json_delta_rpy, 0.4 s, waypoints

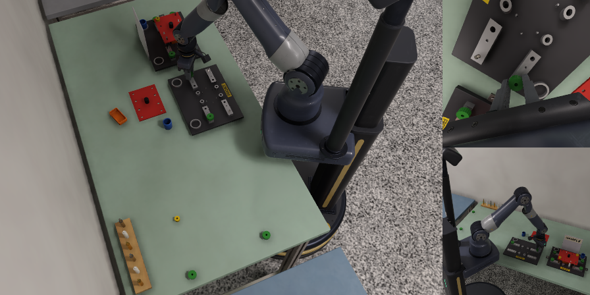R 473 -180 865, 0 0 -100, 15 99 0, 25. Base. Camera 214 857 2134, 6 -49 -87, -99 -12 -1

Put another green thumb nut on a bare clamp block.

{"arm": {"position": {"x": -0.3, "y": 0.1, "z": -0.5}, "rotation": {"roll": 0.0, "pitch": 0.1, "yaw": -2.1}, "grip": 0.37}, "base": {"forward": 0.2, "left": -0.1, "turn_left": 0.0}}
